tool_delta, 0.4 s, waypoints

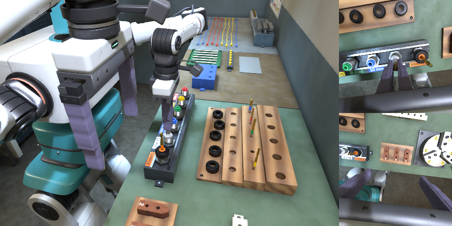R -97 253 313, 0 100 0, -25 0 -97, 128. L -14 448 586, 0 100 0, -23 0 -97, 11. Base. Camera 581, -1 57 82, 100 2 0

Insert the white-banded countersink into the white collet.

R500500500 L500500517500501500513
